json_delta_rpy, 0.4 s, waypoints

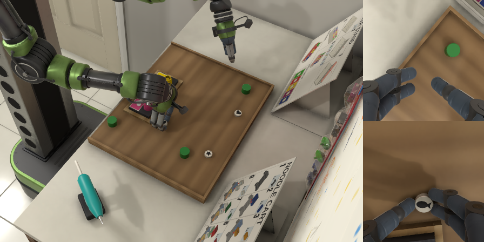R 509 -36 36, 0 -3 -100, -3 -100 3, 17, tips 0 -19 146, 12 15 147, -12 16 147. L 593 259 134, 21 15 -97, 56 -83 0, 19, tips 0 19 146, 12 -18 147, -12 -18 146. Base. Camera 962 -787 1201, -28 54 -80, 87 50 3

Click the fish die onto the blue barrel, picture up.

{"right": {"position": {"x": 0.0, "y": 0.0, "z": 4.0}, "grip": 0.00, "thumb": {"thumb_x": 0.0, "thumb_y": 22.1, "thumb_z": -10.7}, "index": {"index_x": 0.0, "index_y": -16.2, "index_z": -7.7}, "middle": {"middle_x": 0.0, "middle_y": -17.0, "middle_z": -6.9}}, "left": {"position": {"x": -0.6, "y": 0.0, "z": 0.6}, "grip": 0.16, "thumb": {"thumb_x": 0.0, "thumb_y": 0.1, "thumb_z": 0.0}, "index": {"index_x": 0.0, "index_y": -0.7, "index_z": -0.1}, "middle": {"middle_x": 0.0, "middle_y": 0.1, "middle_z": 0.0}}, "base": {"forward": 0.1, "left": 0.1, "turn_left": 0.0}}
